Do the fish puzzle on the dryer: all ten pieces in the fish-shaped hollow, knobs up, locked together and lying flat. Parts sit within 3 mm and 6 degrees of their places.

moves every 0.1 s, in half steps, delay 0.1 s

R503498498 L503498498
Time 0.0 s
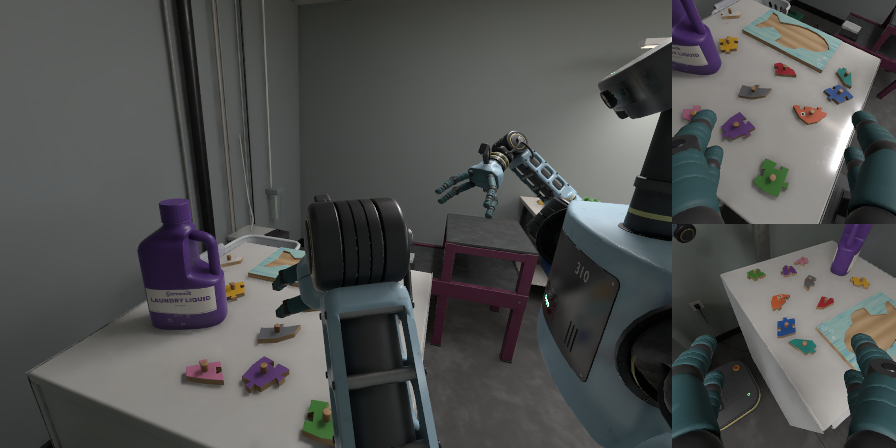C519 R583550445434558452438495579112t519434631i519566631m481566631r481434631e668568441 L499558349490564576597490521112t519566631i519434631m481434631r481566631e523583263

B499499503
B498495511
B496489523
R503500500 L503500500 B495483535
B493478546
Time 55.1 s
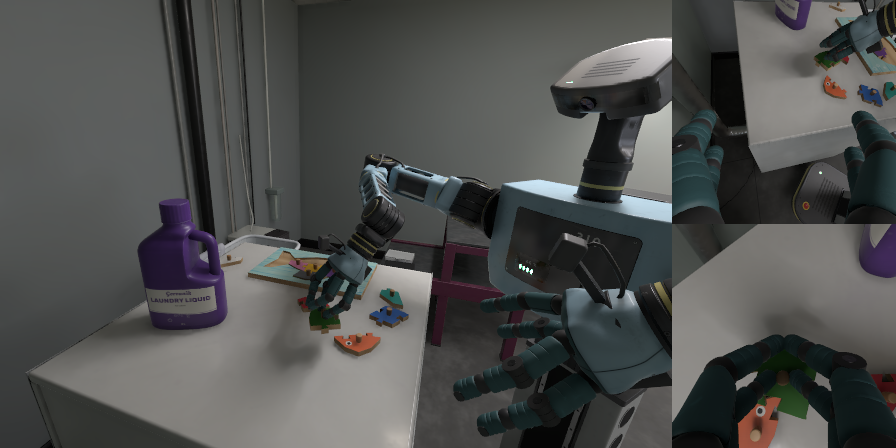C519 R494591389443578474459500591000t519494631i519507631m481512631r481486631e534538480 L542558318438564546553490584112t519566631i519434631m481434631r481566631e620582275

R502500569502552499500
R502500569502552499500
R503500571502552499500i500497498e507498510
R504500568502548499500
R504498551502536499500
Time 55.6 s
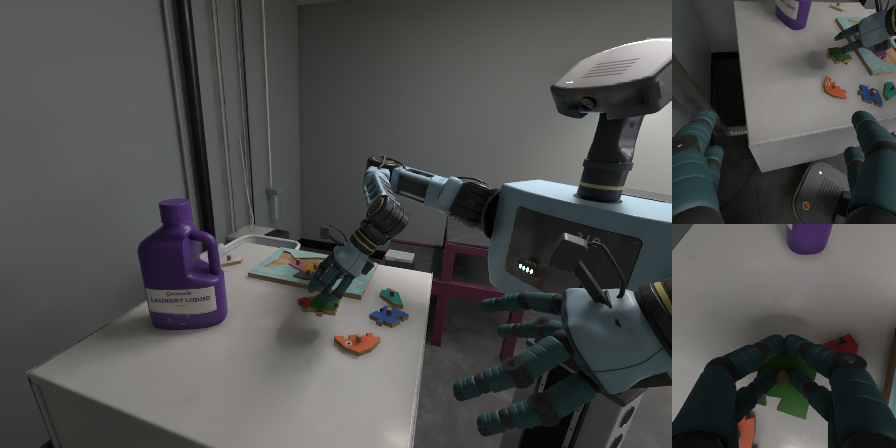C519 R494591405437578497497501600000t519494631i519507630m481512631r481486631e536540482 L542558318438564546553490584112t519566631i519434631m481434631r481566631e620582275

hold
hold
R502500503
hold
hold
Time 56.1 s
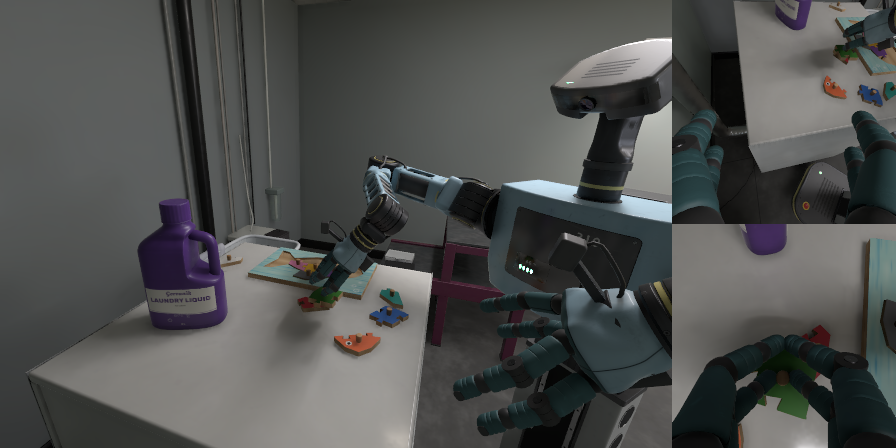C519 R494591412438578508513501599000t519494630i519507630m481512631r481486631e536540483 L542558318438564546553490584112t519566631i519434631m481434631r481566631e620583275

hold
hold
R504498499
hold
hold
Ri500496499
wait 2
R503500522500516500500
R505500545500532500500
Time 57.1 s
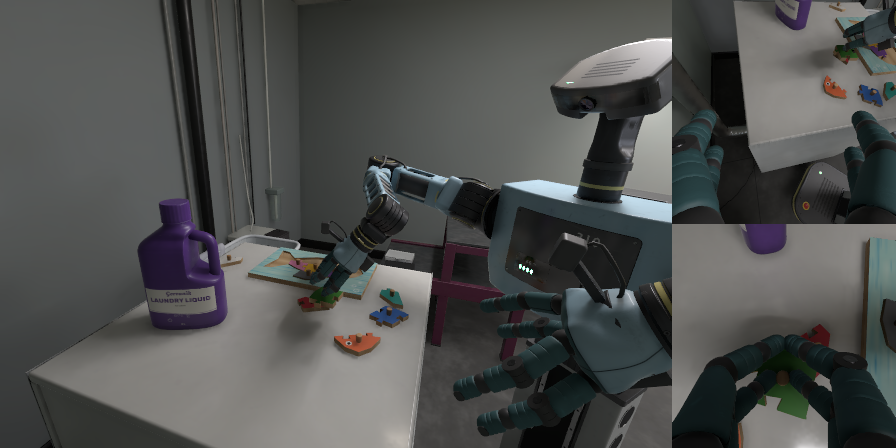C519 R494591412438578508513500599000t519494630i519507631m481512631r481486631e536539483 L542558318438564546553490584112t519566631i519434631m481434631r481566631e620583275

R506500567500546500500
R507498573500550500500
R507498576501550502500
R509498575501552502500t500501499
R509498575501552502500
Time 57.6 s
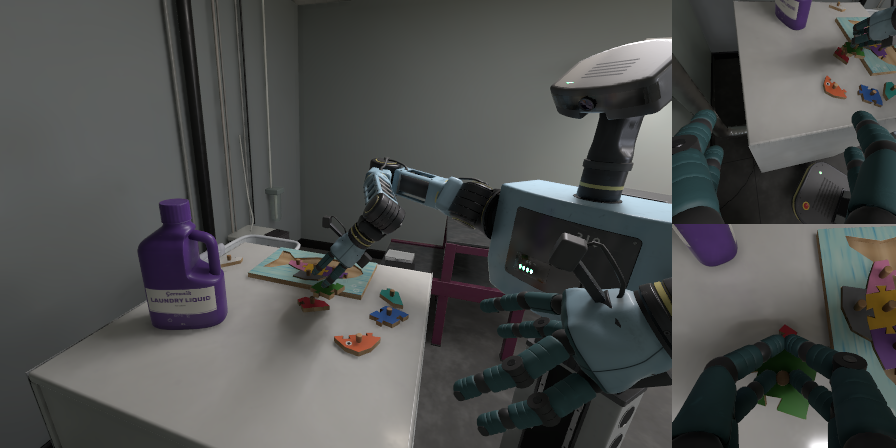C519 R495591422442578521535501594000t519494630i519507631m481512631r481486631e538541486 L542558318438564546553490584112t519566631i519434631m481434631r481566631e620583275

R510500576500552500500
R511500575502552499500
R512500577502552499500
R514500576502552499500
R514498576500552500500
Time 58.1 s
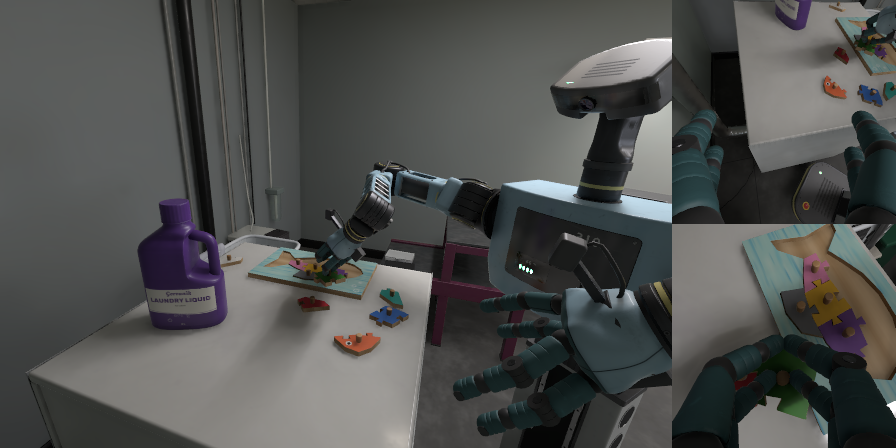C519 R497591439454578542568501573000t519493630i519507630m481512631r481486631e542544490 L542558318438564546553490584112t519566631i519434631m481434631r481566631e620583275

R515500577500552500500
R516500575501550502500t500502499
R516500565503544500500e519498513 Le502500499
R511500546503532500500e513490505
R507498527502520499500e505486504
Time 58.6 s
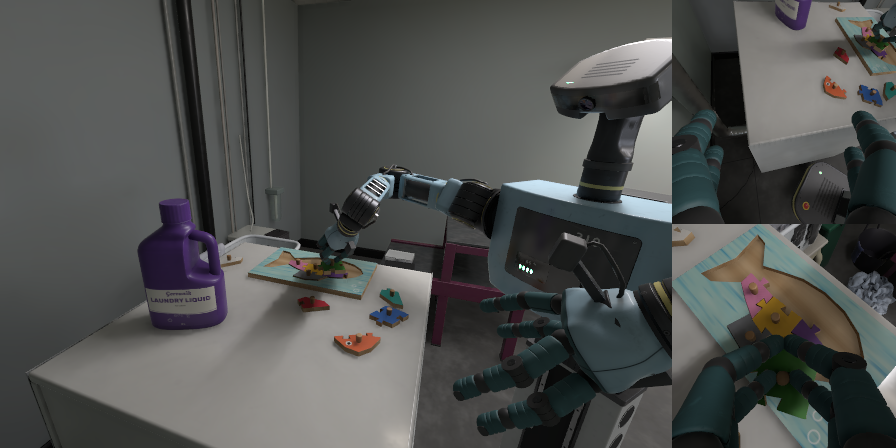C519 R500592454471578555589501545000t519493630i519507630m481512631r481486631e547548494 L542558318438564546553490584112t519566631i519434631m481434631r481566631e620583275

Re503490500
hold
R504498502500502500500
R503498500
hold
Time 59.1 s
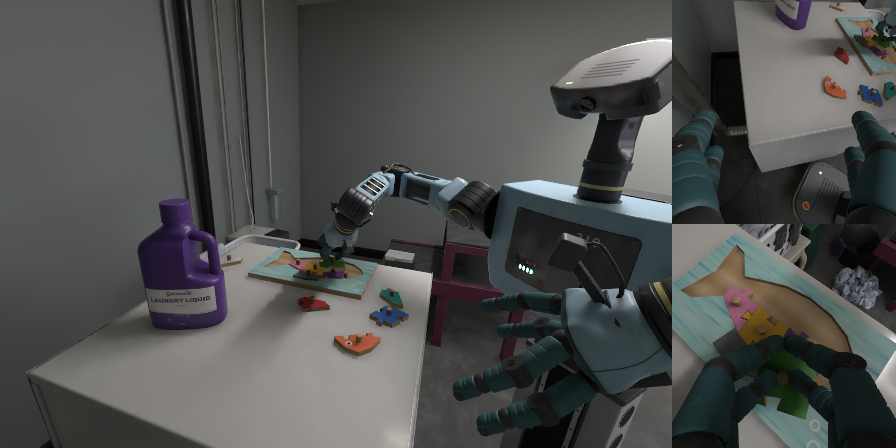C519 R500592458477578558593500537000t519493630i519507630m481512631r481486631e548546494 L542558318438564546553490584112t519566631i519434631m481434631r481566631e620582275

hold
hold
L503496500
R503500500e499490498 L503490500e498494504
Re499482498 L503484500e498488504
Re497476500 L503476500e500480503
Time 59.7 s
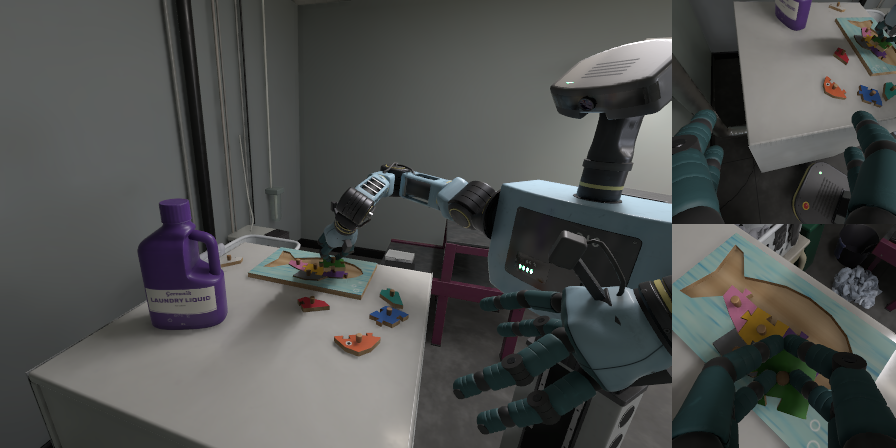C519 R500592458477578558593500537000t519493630i519507630m481512631r481486631e548546494 L542557318438564546553490584112t519566631i519434631m481434631r481566631e620582275

Re496470498 L504472499e500472500
Re496466498 L504464499e500466500
Re495460496 L503458498e500460500
Re494454495 L502454499e500454500
Re491450494 L502450499e500450500
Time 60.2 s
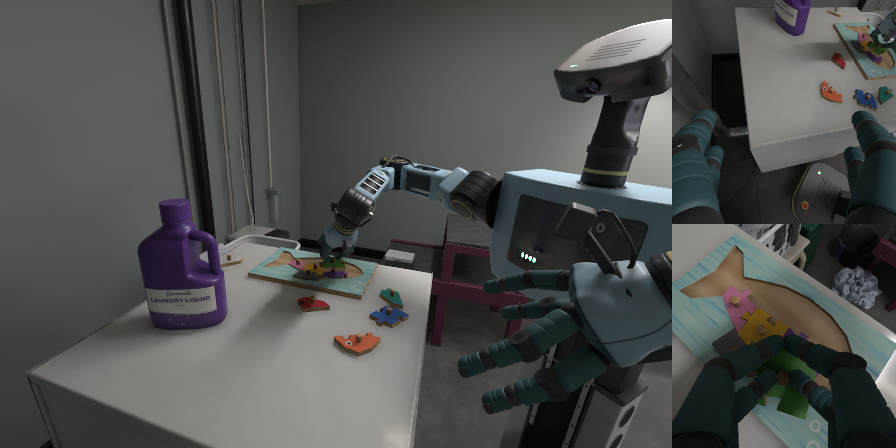C519 R500592458477578558593500537000t519493630i519507630m481512631r481486631e547541494 L542551318438564546553490584112t519566631i519434631m481434631r481566631e620576275

Re490446492 L503446500e498446501
Re489442491 L503442500e498444501
Re486440490 L503442500e498442501
Re485438489 L503440500e500442500
Re482438485 L503442500e500442500
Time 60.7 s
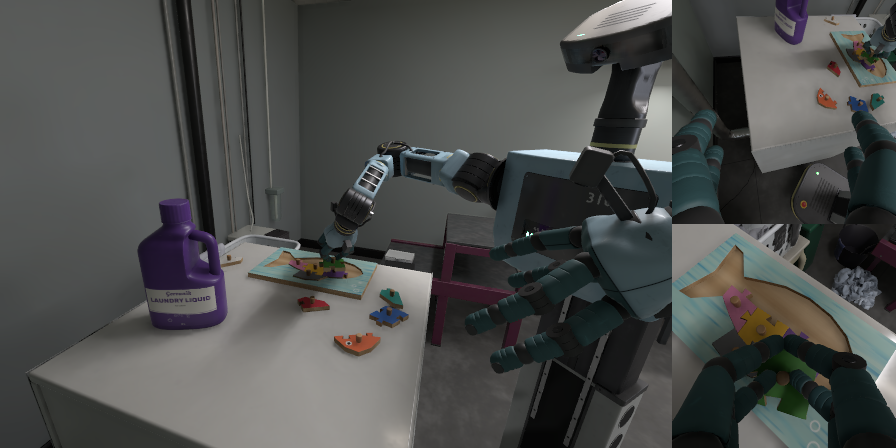C519 R500592458477578558593500537000t519493630i519507630m481512631r481486631e545530493 L542540318438564546553490584112t519566631i519434631m481434631r481566631e620566275

Re481440484 L504442499e500442500
Re480440482 L504444499e500444500
Re480444482 L504446499e501448502
Re480448482 L503450500e501452502
Re481454484 L503456500e500456500
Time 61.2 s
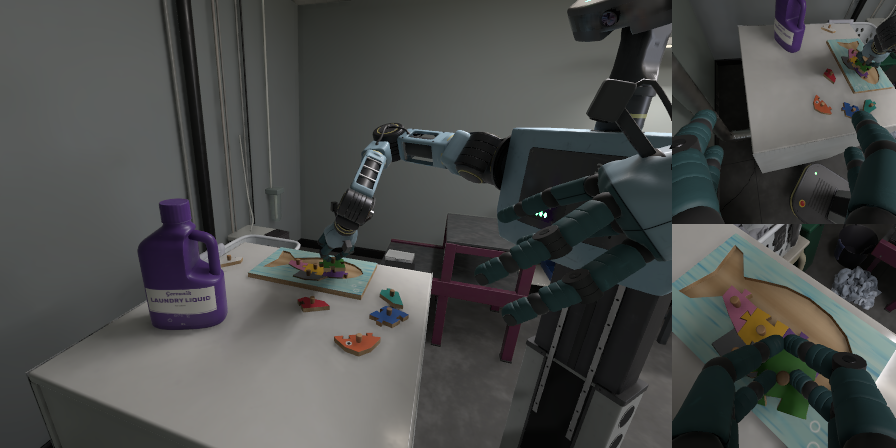C519 R500592458477578558593500537000t519493630i519507630m481512631r481486631e542518490 L542528318438564546553490584112t519566631i519434631m481434631r481566631e620554275

Re484462484 L503462500e500462500
Re486468488 L503468500e500468500
R502496499 L503474500e498474501
L503480500e498482501
hold
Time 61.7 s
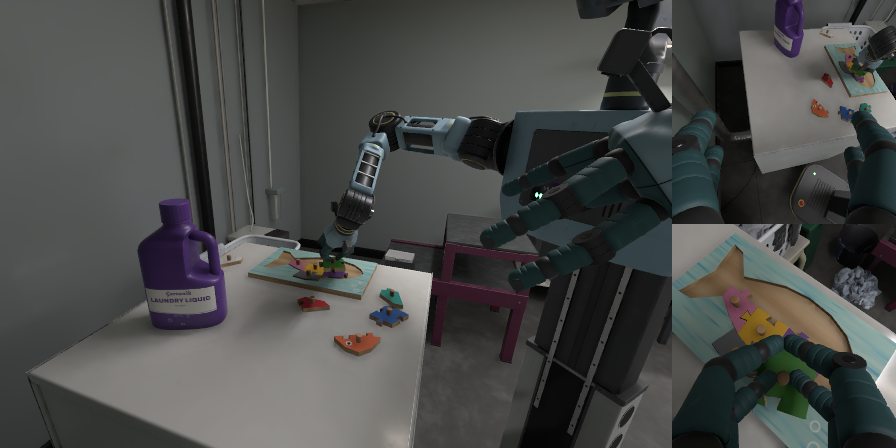C519 R500592458477578558593500537000t519493630i519507630m481512631r481486631e539510487 L542521318438564546553490584112t519566631i519434631m481434631r481566631e620547275

hold
hold
R505478504500502500500
R507460510500506500500e523512523
R511456526500518500500e533518533 L504498499
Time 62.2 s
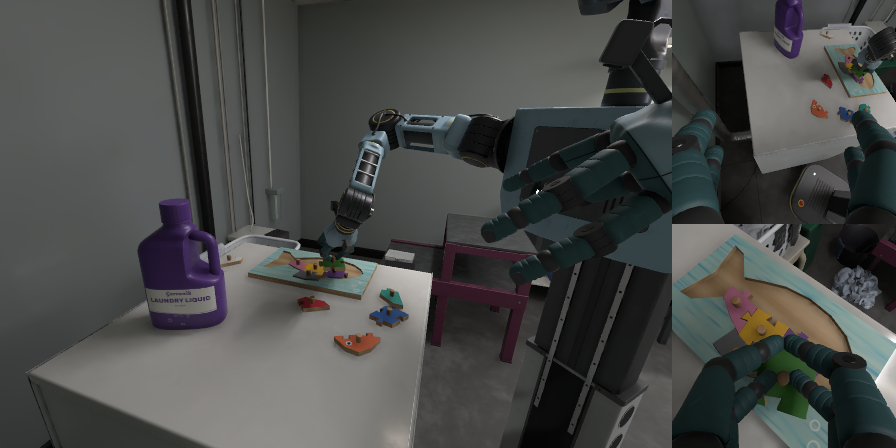C519 R500591458477578558593500537000t519493630i519507630m481512631r481486631e538509487 L542520318438564546553490584112t519566631i519434631m481434631r481566631e620545275

R517468545500532500500e536524534
R519482562501544502500e535524529
R521492568501548502500
R522498570503550500500
R522504570502550499500
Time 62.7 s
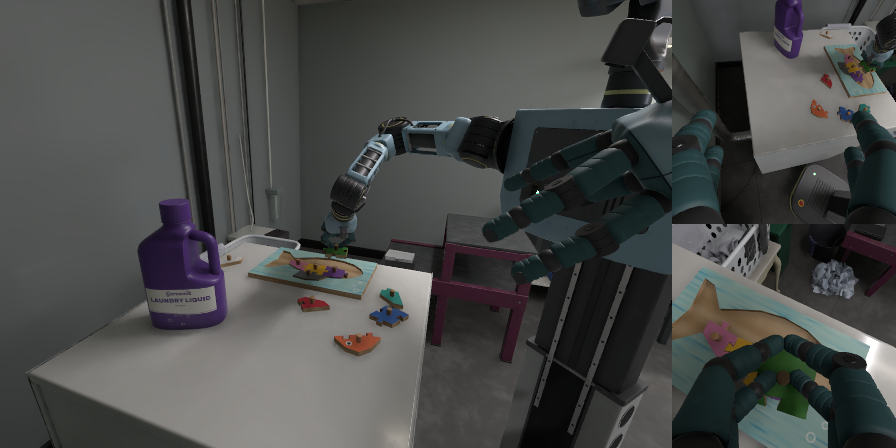C519 R504586468491579561599500513000t519493630i519507630m481512631r481486631e546513493 L542520318438564546553490584112t519566631i519434631m481434631r481566631e620546275

R522522565502546499500
R520540557500542500500t500503499
R515554538501528502500
R509556520
R505550507
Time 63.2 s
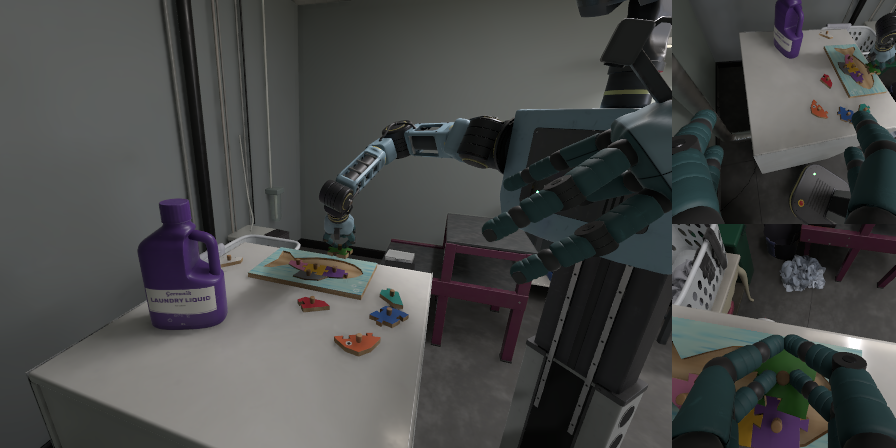C519 R507592480509578562599500485000t519494630i519507630m481512631r481486631e550516496 L542520318438564546553490584112t519566631i519434631m481434631r481566631e619546275

R503540500500502500500e481504487 Le501500502
R503524498
R504512499
hold
hold
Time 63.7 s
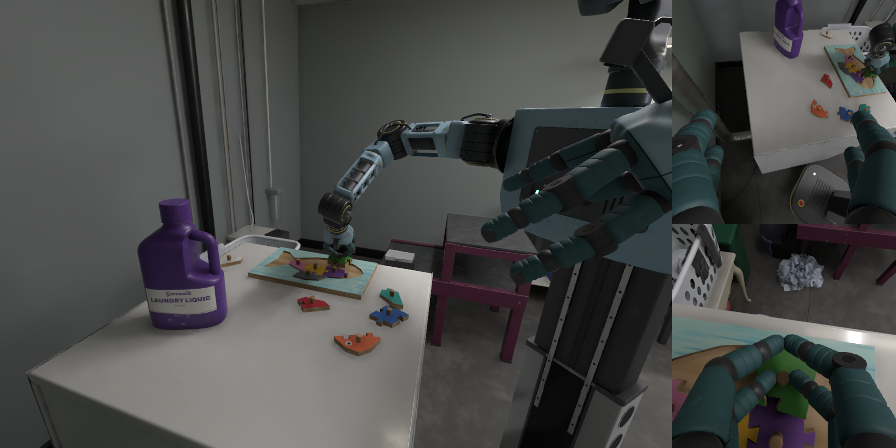C519 R507599480511578562599500483000t519494630i519507630m481512631r481486631e547516493 L542520318438564546553490584112t519566631i519434631m481434631r481566631e620545275

Rt500502499
hold
hold
hold
R503498498
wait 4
R502502499
R503506500
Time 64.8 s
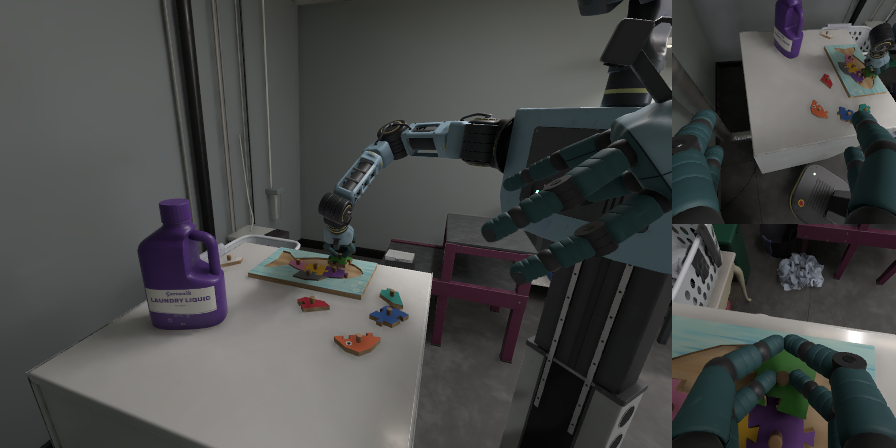C519 R507599480510578562599500483000t519494630i519507630m481512631r481486631e547516493 L542520318438564546553490584112t519566631i519434631m481434631r481566631e620545275

R503510500
R503512500
R502514499
R502514499
R502512499
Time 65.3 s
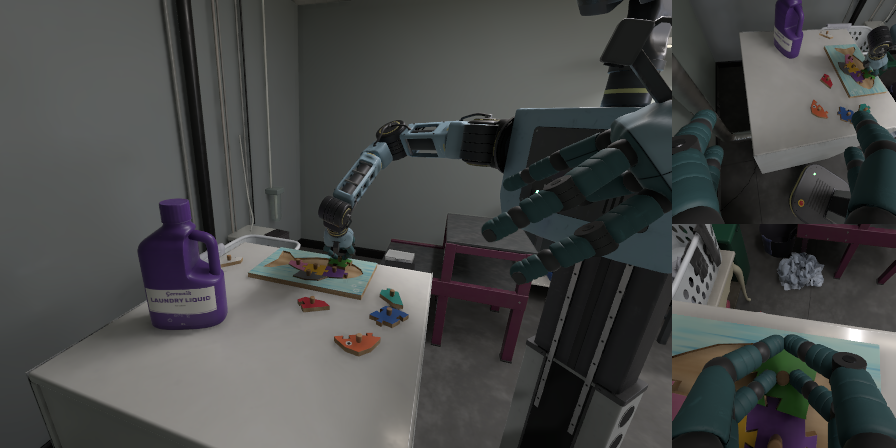C519 R507601480510578562599500483000t519494630i519507630m481512631r481486631e546516493 L542520318438564546553490584112t519566631i519434631m481434631r481566631e620545275

R502508499
hold
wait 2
Rt500501500i500497499
Rt500497500i500502499m500499499r500502499
Rt500489501i500510501m500505500r500497500
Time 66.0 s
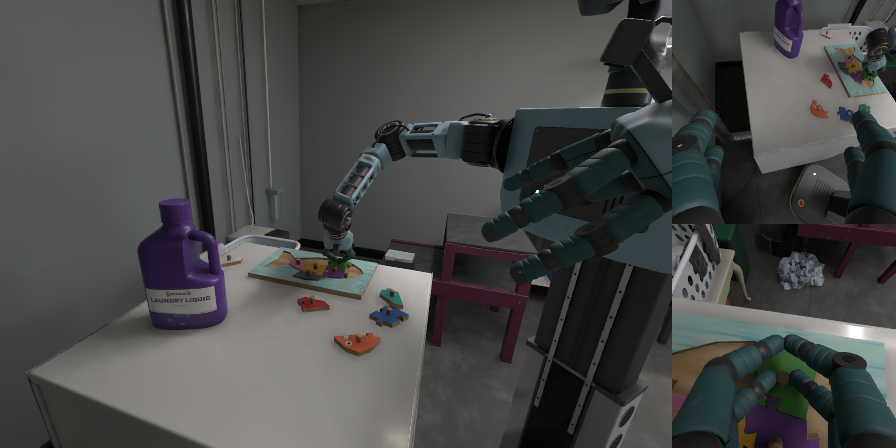C519 R507603480510578562599500483000t519493630i519507630m481512631r481486631e545517492 L542520318438564546553490584112t519566631i519434631m481434631r481566631e620545275

Rt500485501i500516501m500508500r500494500
Ri500514501m500508500r500494500
hold
Ri500503500
Rm500501500
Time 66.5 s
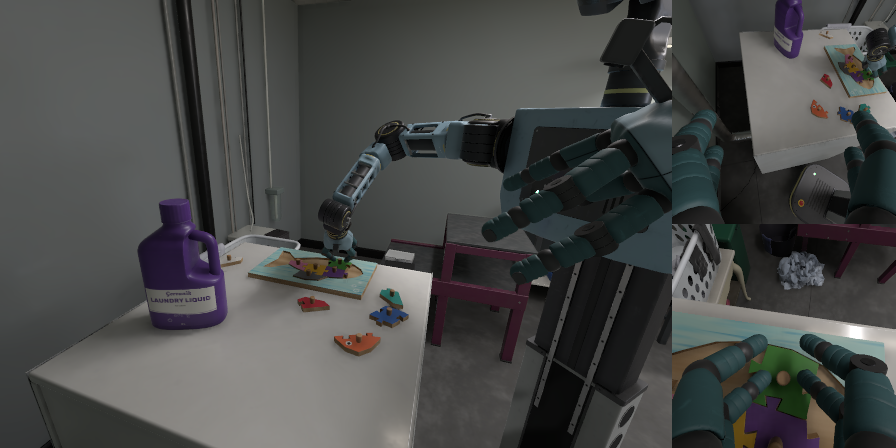C519 R507603480510578562599500483028t519478631i519522631m481521631r481480631e545517492 L542520318438564546553490584112t519566631i519434631m481434631r481566631e620545275

R503496500
R503480500t500501500
R503458500i500499500
R502428499
R502404496
R501388484500492500500
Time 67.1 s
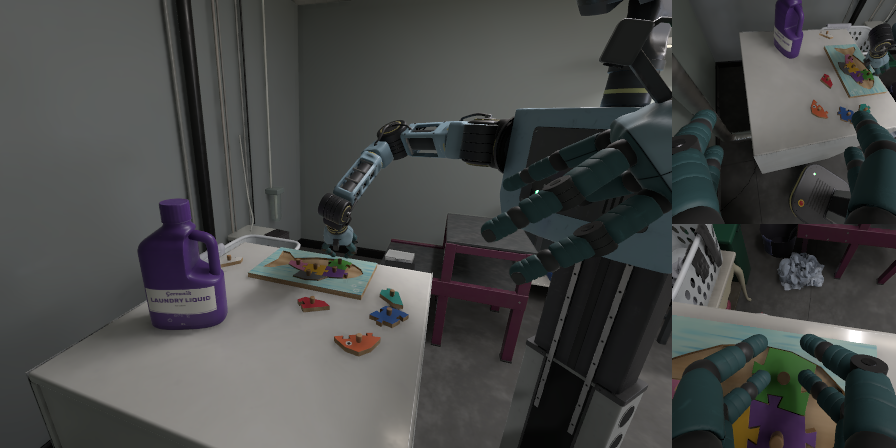C519 R507600480510578562599500483027t519479631i519522631m481521631r481479631e547516494 L542520318438564546553490584112t519566631i519434631m481434631r481566631e620545275

R499384471500484500500
R494402450502472499500
R490426436502464499500
R488450430502460499500
R490464436502464499500
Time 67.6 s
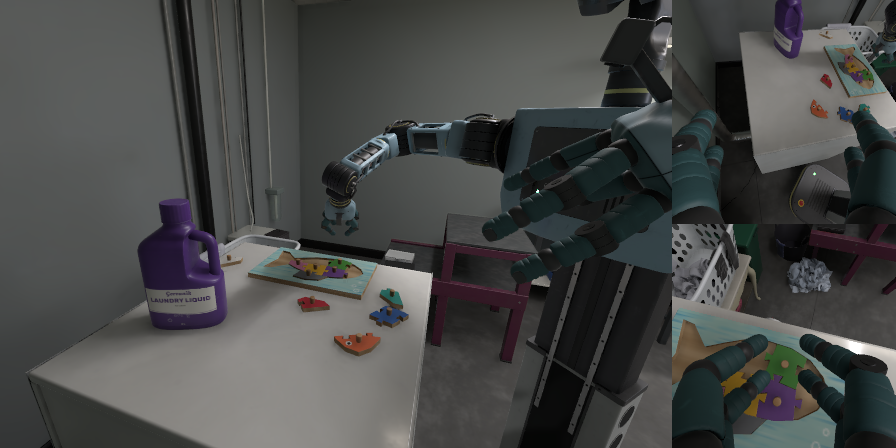C519 R506578473502579562600500496026t519479631i519521631m481521631r481479631e551515497 L542520318438564546553490584112t519566631i519434631m481434631r481566631e620545275

R494478457500474500500
R498488477500486500500
hold
hold
hold
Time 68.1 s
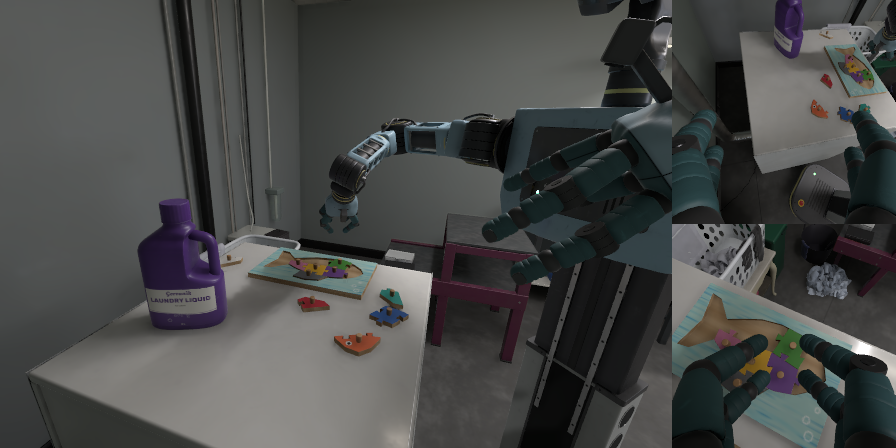C519 R504573465492578562599500513026t519479631i519521631m481521631r481479631e548514494 L542520318438564546553490584112t519566631i519434631m481434631r481566631e620545275

hold
B499499501
B494497502
B488493505
B481489508
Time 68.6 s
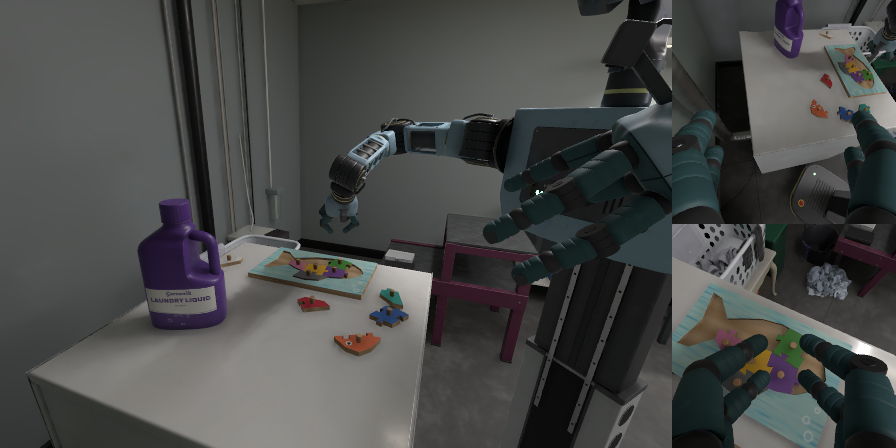C519 R504574465492578562599500513026t519479631i519521631m481521631r481479631e548514495 L542520318438564546553490584112t519566631i519434631m481434631r481566631e620545276

B474486511
B467483513
B462479516
B457475519
B452472521
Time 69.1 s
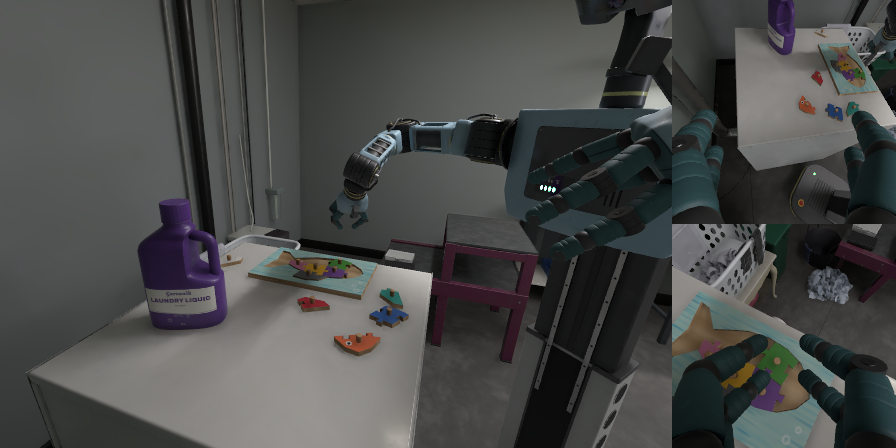C519 R512573475489578561598500518026t519479631i519521631m481521631r481479631e553514505 L557520330436564543549490587112t519566631i519434631m481434631r481566631e634545289

B447470522
B444468524
B441466525
B438465526
B436464527
